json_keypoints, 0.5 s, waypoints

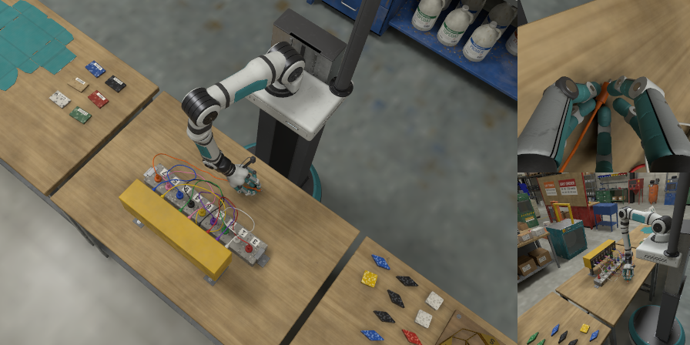R 300 84 23, -28 64 -72, 96 18 -21, 23, tips 0 -20 147, 20 -6 147, 12 16 147, -10 16 146, -17 -7 146. Base. Camera 1022 525 1965, -37 -22 -90, -61 79 6
{"arm": {"points": [333.0, 7.4, 109.1, 279.1, 79.9, 27.1, 320.5, 87.5, 18.0], "thumb": [0.0, -19.6, 147.2], "index": [19.7, -6.3, 146.8], "middle": [12.1, 16.3, 147.0], "ring": [-10.2, 15.6, 145.9], "little": [-17.4, -7.1, 146.0]}, "base": [0.0, 0.0, 0.000]}

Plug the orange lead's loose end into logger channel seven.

{"arm": {"points": [333.9, 5.3, 104.9, 286.5, 79.0, 21.6, 314.9, 84.2, 15.3], "thumb": [0.0, -13.8, 147.0], "index": [13.8, -4.0, 146.8], "middle": [8.2, 11.7, 147.0], "ring": [-8.2, 11.2, 146.9], "little": [-13.3, -4.3, 147.1]}, "base": [0.1, 0.0, 0.000]}
